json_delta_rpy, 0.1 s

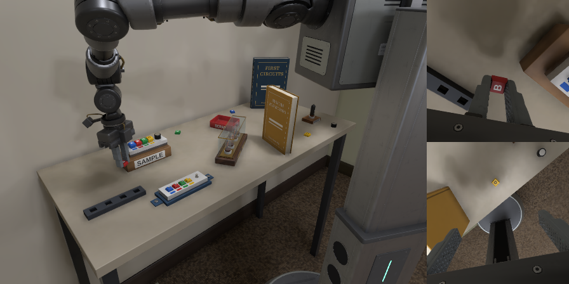R 379 -78 283, 0 0 -100, 0 -100 0, 110. L 247 667 68, -3 -5 -100, 81 -59 1, 21. Camera -578 568 541, 86 -20 -46, -23 -97 0

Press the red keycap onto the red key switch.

{"left": {"position": {"x": -8.1, "y": -11.3, "z": 0.3}, "rotation": {"roll": 0.2, "pitch": -0.2, "yaw": -8.5}, "grip": 0.00}}
